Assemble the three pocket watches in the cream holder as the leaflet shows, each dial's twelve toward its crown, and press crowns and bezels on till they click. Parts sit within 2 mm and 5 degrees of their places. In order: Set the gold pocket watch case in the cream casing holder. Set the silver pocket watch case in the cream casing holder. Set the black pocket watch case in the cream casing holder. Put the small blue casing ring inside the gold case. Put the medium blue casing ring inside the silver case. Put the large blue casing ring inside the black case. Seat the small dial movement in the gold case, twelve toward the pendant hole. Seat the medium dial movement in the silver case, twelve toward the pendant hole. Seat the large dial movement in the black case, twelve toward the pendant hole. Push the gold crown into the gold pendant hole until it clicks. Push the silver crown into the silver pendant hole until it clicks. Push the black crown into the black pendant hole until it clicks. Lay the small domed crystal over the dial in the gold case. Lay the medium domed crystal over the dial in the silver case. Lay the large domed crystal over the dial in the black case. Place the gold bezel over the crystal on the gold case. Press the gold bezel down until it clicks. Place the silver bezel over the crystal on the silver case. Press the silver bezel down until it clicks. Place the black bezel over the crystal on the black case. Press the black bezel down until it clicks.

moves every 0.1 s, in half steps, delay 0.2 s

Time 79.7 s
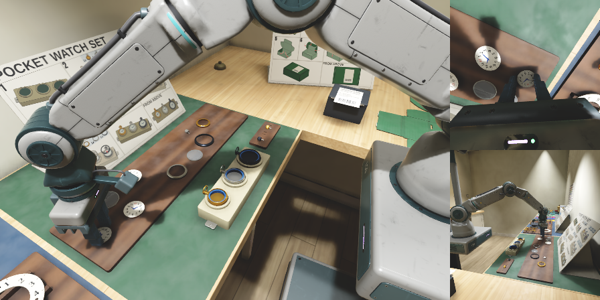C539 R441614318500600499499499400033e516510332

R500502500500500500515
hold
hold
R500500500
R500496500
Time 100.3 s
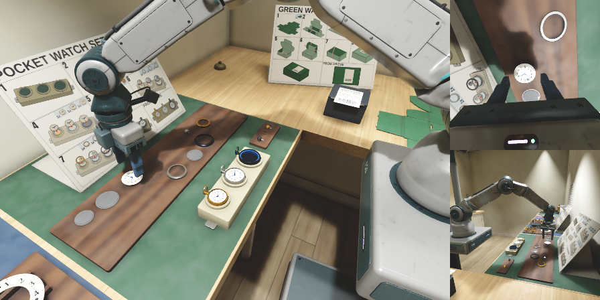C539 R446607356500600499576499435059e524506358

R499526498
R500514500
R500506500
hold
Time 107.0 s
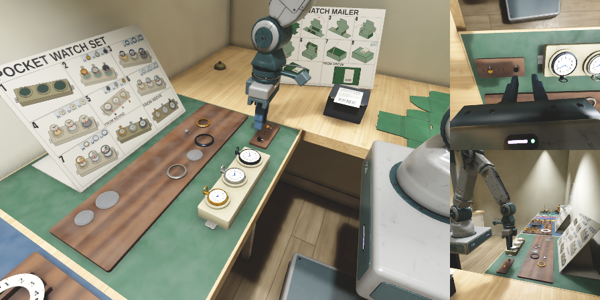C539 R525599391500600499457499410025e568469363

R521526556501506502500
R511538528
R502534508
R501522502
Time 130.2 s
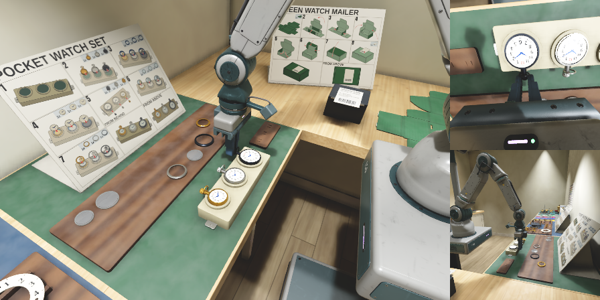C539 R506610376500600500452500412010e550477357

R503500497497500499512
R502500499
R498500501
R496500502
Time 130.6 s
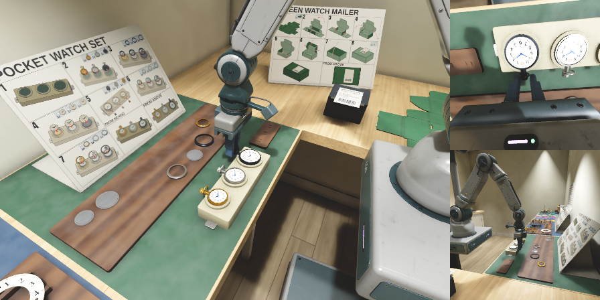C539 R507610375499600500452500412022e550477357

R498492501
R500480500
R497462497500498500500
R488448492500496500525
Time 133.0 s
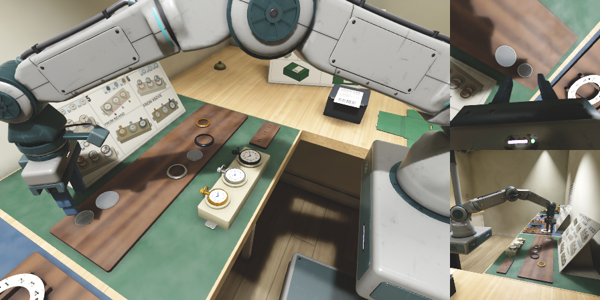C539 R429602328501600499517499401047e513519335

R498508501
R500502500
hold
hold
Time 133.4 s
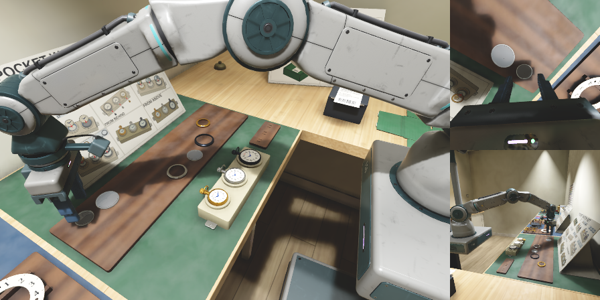C539 R428607328500600499517499402047e512522334

hold
R501510502500498500500
R501522502
R503532501
R502534499
R502530499498498501500
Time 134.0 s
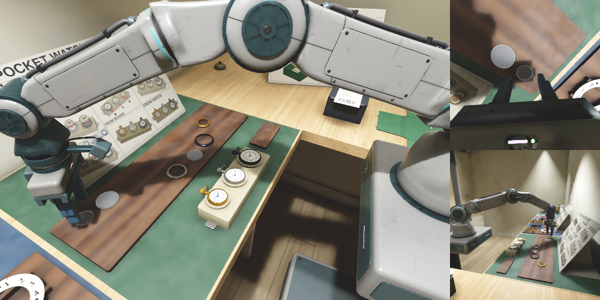C539 R428609328500600499518499402047e511523334

R500520500
R499510503500500500500
hold
hold
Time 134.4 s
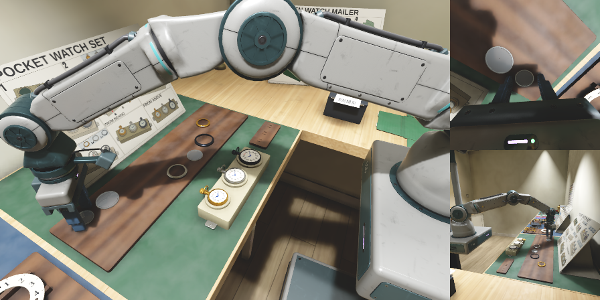C539 R428615328500600499519499402047e511526335

hold
R500500500500500500486
hold
hold
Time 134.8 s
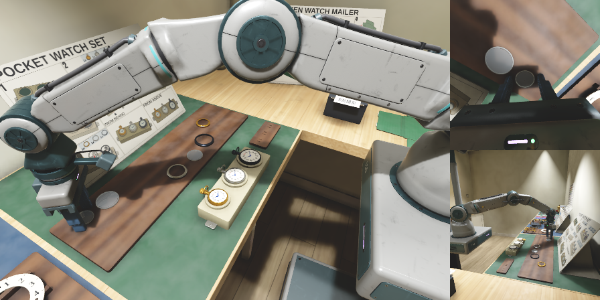C539 R428615328500600499519499402047e510526334

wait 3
R500490500
R502478499
R504452500
R514432502500504500500
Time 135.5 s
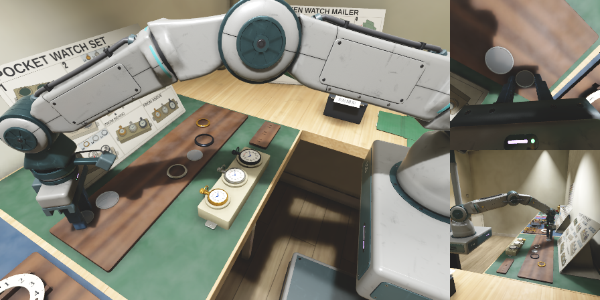C539 R428615328500600499519499402036e510526334

R538428507500512500500
R566444509500520500500e547398520
R590468514499524498500
R602486515499528498500
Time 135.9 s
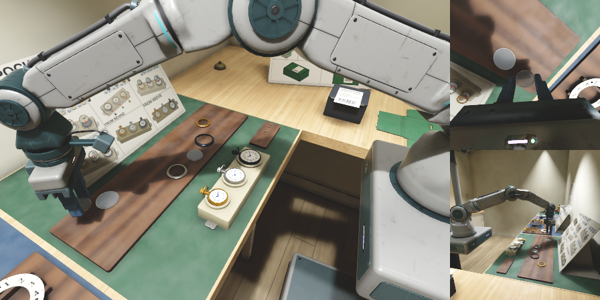C539 R431603328500600499515499401036e514515335

R603496514499530498500
R604500512500530500500
R605500513500530500500
R605500513499530498500
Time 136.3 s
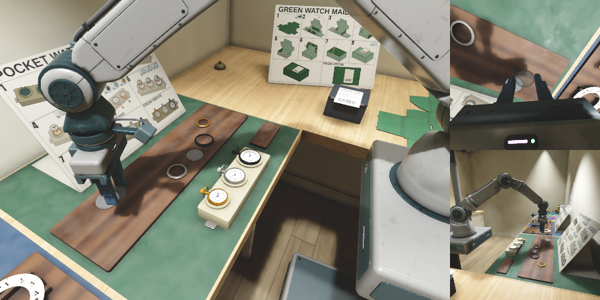C539 R451599331500600499496499400036e526495338

R605500513499528498500
R603500514499528498500
R603498514501530497500
R601500513501530497500
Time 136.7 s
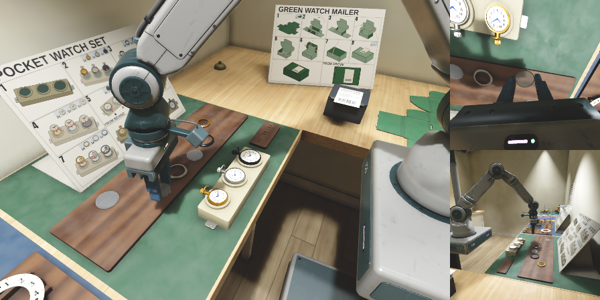C539 R472599333500600499475499403036e538482338

R588504510500524500500
R568508509500518500500
R540514506499510498500
R516520501499504498500
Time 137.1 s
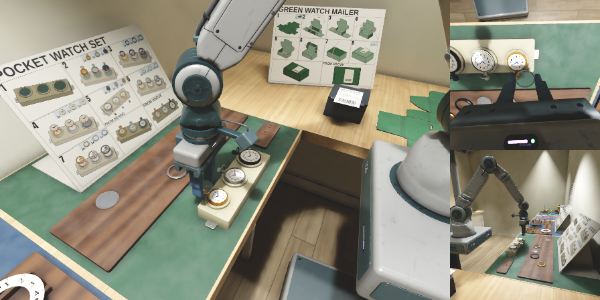C539 R493599336500600499456499410036e549473336

R503518501
R500512500
hold
hold
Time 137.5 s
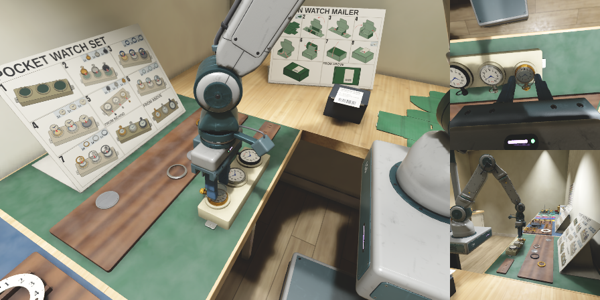C539 R498603337500600499452499412036e549472337

hold
R500506500
R500514500
R500516500502500499500
R500514500
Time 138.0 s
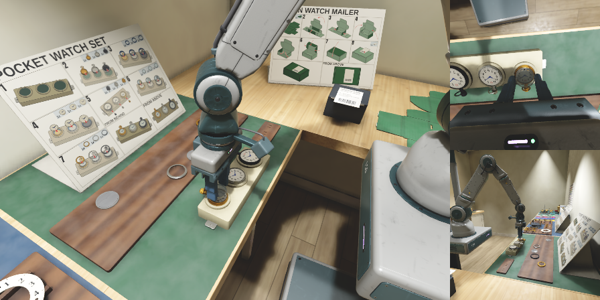C539 R498603336500600499452499412036e549473337

R500510500
hold
hold
R500500500500500500507
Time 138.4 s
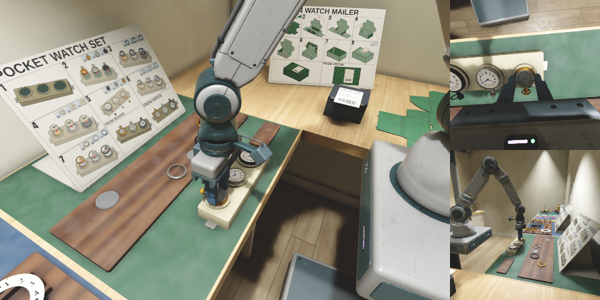C539 R498607336501600500452500412036e546475336

hold
hold
hold
hold
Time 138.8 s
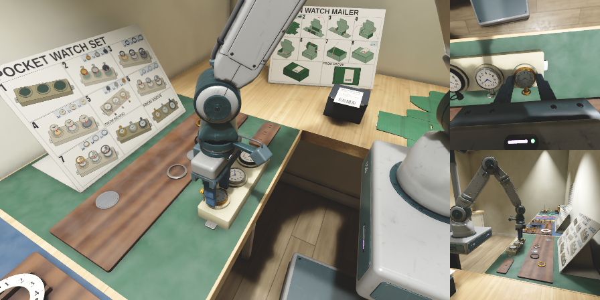C539 R498607337501600500452500412043e546475336

hold
R500494500
R500486500
R498470505
R495460513500500500510
R485466540500498500500
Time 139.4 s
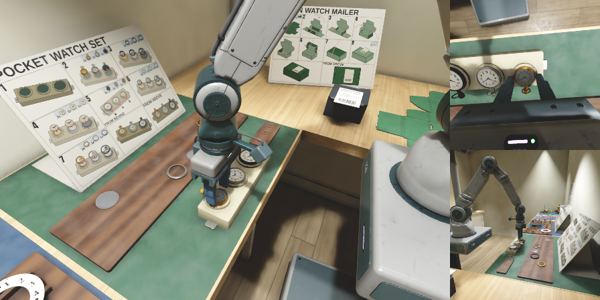C539 R498605337501600500452500412043e547474336

R473480570500496500500
R464492594500494500500
R460498604500494500500
R459500607500494500500
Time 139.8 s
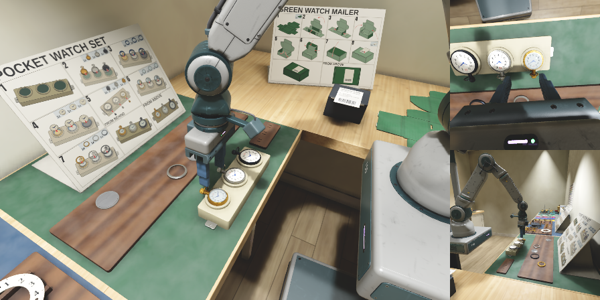C539 R495599344500600500453500412053e550472340

R456502606500494500500
R459506598
R467512586501496502500
R479526556
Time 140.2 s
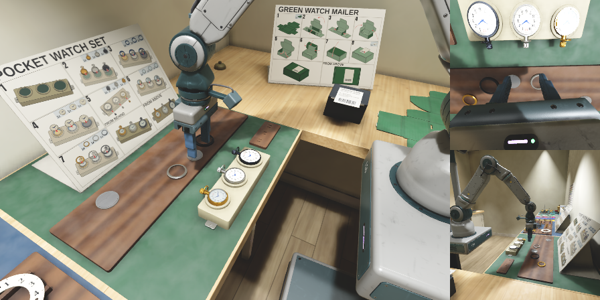C539 R486599366501600499457500410053e546478351

R490538527500498500500
R496534506
R498520501
R500508500
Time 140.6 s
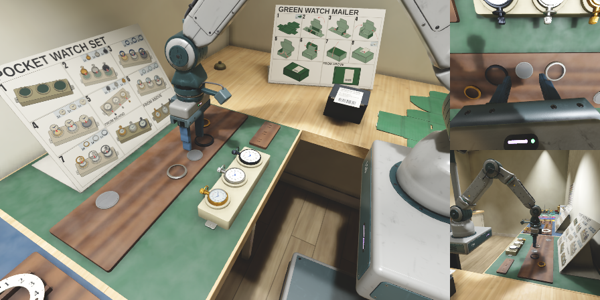C539 R481604378500600499459499409053e542484359

hold
hold
hold
R502510499
R503522501
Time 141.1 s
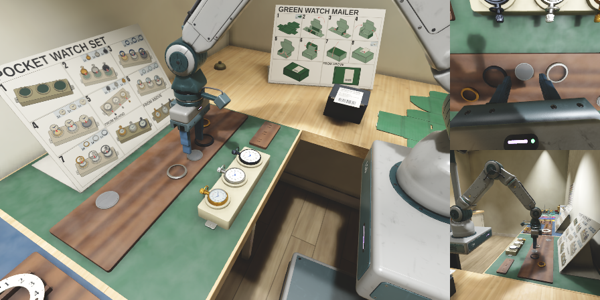C539 R481607378500600499459499409053e540486359

R501534502500498500500
R501536502
R500530500
R500518500
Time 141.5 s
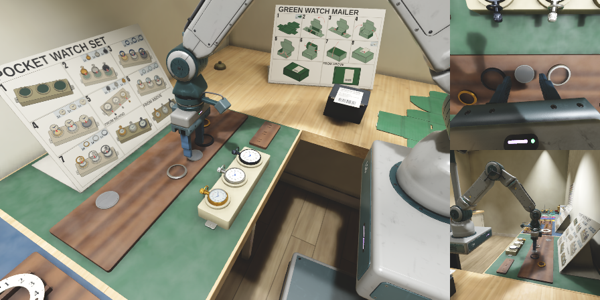C539 R481610379500600499459499409053e539488360

R500510500
hold
hold
R500500500501500502486
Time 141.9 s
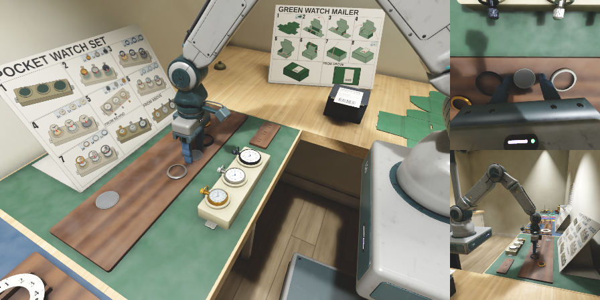C539 R481615379500600499460499408053e537490361

hold
hold
hold
hold
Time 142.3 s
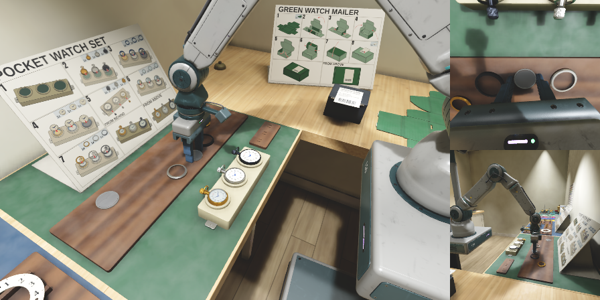C539 R481615379500600499460499408042e537490361

hold
R500490500
R500478500
R504452498
R509432491
R527430472500502500500
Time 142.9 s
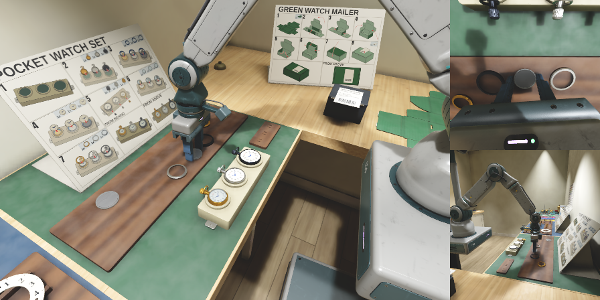C539 R481613379499600499460499408042e538489360

R546444452499504498500
R562468439499506498500
R570488431500508500500
R573498429500508500500
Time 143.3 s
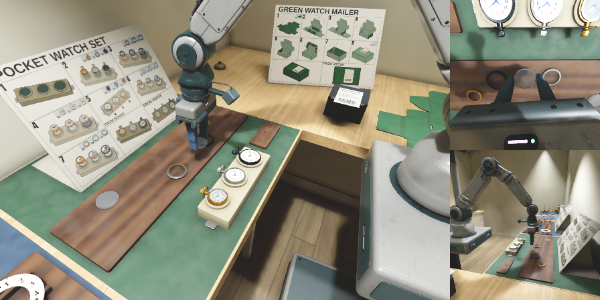C539 R487601373500600500459499409042e546479355

R571500430500508500500
R560504439499506498500
R547508454499504498500
R528514474
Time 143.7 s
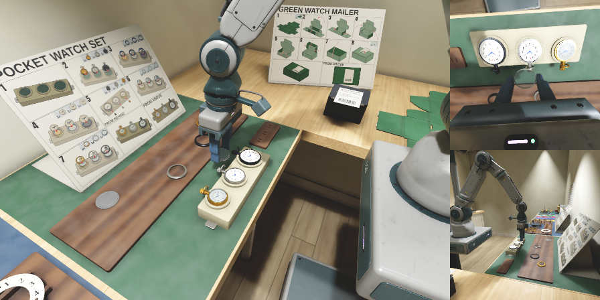C539 R499599361499600500454500411042e554471346

R510518489
R501518497
R498512501
hold
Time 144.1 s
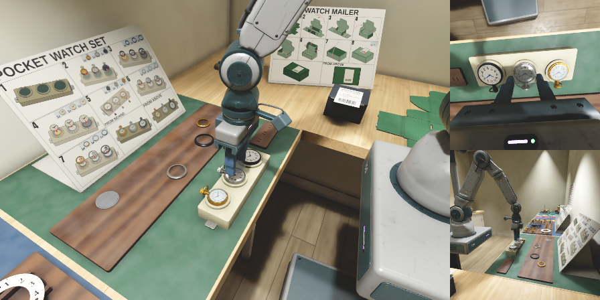C539 R508601352500600500452500412042e555470343

hold
R500500500
hold
hold
R500508500
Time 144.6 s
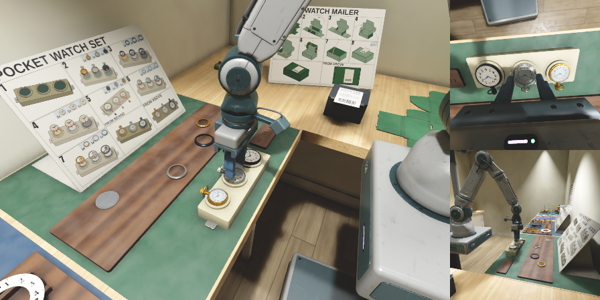C539 R507603352500600500452500412042e554470344

R501516502
R501518502
R500514500
R500508500
R500504500
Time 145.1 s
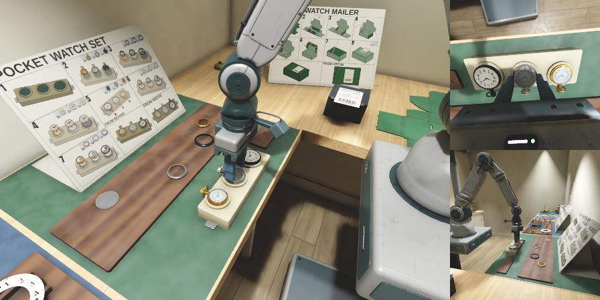C539 R507606353500600500452500412042e552472344

hold
R500500500500500500507
hold
hold
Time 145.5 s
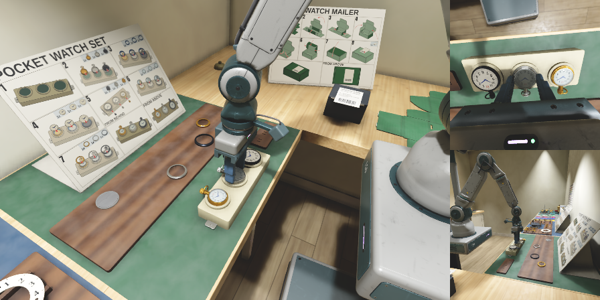C539 R508607353500600500452500412042e551472344

hold
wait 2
R500494500
R500486500
R497472499
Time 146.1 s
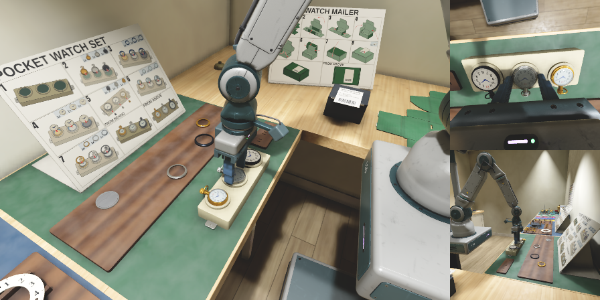C539 R507607353500600500452500412049e551472344

R488462497500500500510
R462466493
R435478488
R412492485
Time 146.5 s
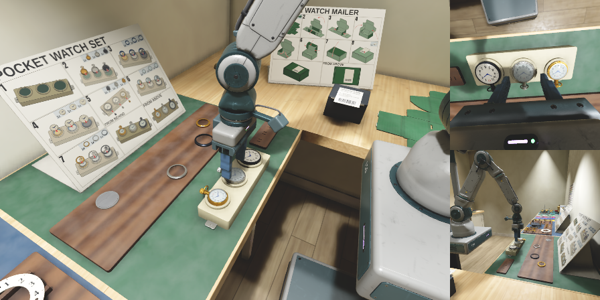C539 R506602352500600500452500412058e555470343

R402498483
R399500480
R397500481498500501500
R397500481
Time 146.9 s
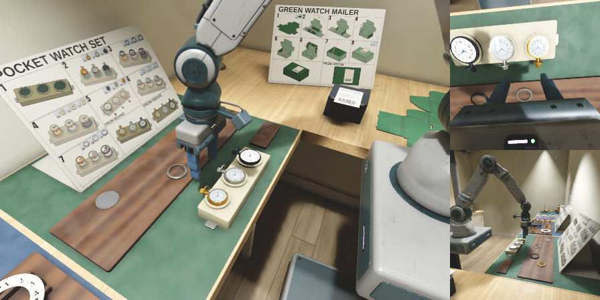C539 R488599349501600500452500412059e548474342

R398500483
R399500480
R399500480
R397500481501498502500
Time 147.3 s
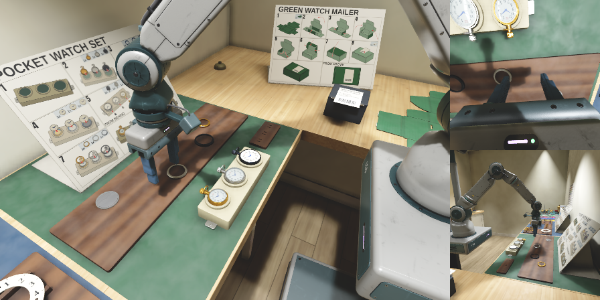C539 R466599345501600499452499412059e536484341

R399502482
R407506483
R421512486
R448526491
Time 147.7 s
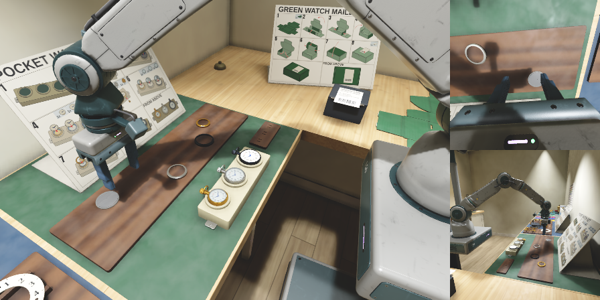C539 R446599342501600499453499412059e524497339

R474538496
R493532499
R498520501
R500508500
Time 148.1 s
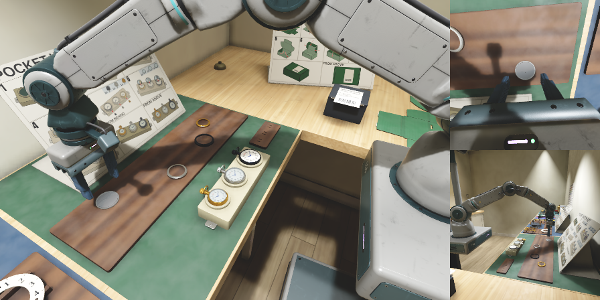C539 R436604340501600499453499412059e517510337

hold
hold
hold
R500510500
R500522500
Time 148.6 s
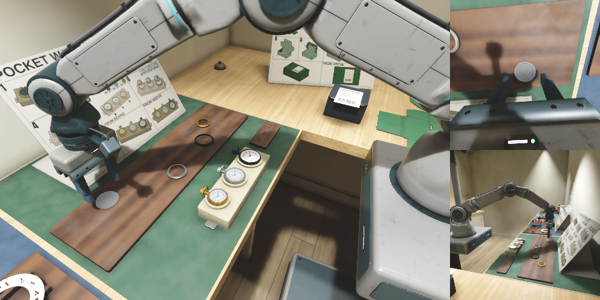C539 R436607340500600499453499412059e516511337

R500534500500498500500
R500536500
R500530500
R500518500
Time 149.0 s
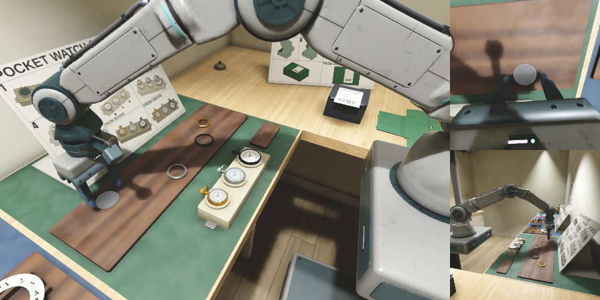C539 R436612340500600499453499411059e515513337

R500510500
hold
hold
R500500500500500500486
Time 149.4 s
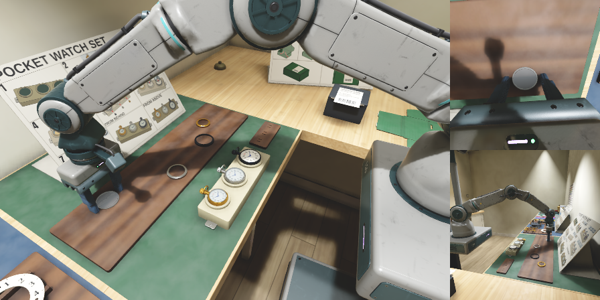C539 R436615340500600499454499411059e514516338

hold
hold
hold
hold
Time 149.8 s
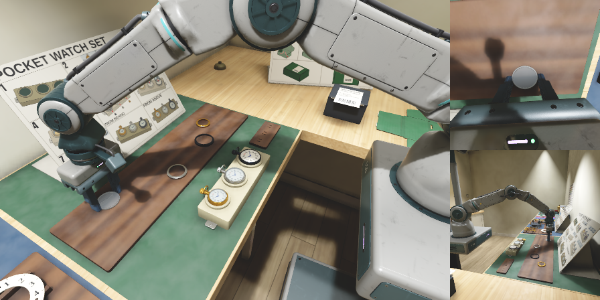C539 R436615340500600499454499411048e514516338

hold
R500490500
R500478500
R505452502
R514432507
R540428515e539428517
R568444524e550416523
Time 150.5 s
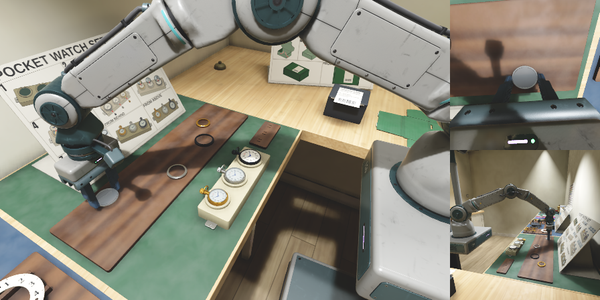C539 R436611340500600499454499411048e515513337

R590468534e558414522
R601486538500502500500
R606498539
R606500539
